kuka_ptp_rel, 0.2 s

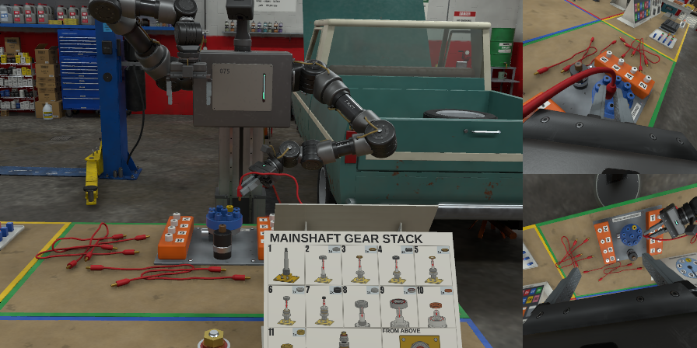R joints 134 30 -93 136 -74 40 -159, 348 -171 468, 0 0 -100, 0 100 0, 110. L joints 59 36 -113 131 15 -43 -127, 380 1 180, 41 -76 -50, -88 -48 0, 15. Torso joints 921. Base. Camera 2073 -22 697, -96 5 -26, 4 100 2

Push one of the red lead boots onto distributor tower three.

R: PTP_REL {A1 0.10, A2 -0.21, A3 0.04, A4 -0.21, A5 -0.03, A6 0.15, A7 0.01}
L: PTP_REL {A1 2.50, A2 -3.85, A3 0.66, A4 -3.83, A5 -2.21, A6 -2.66, A7 6.91}
L: GRIP(0.5)
SET_torso({t1 -0.9})
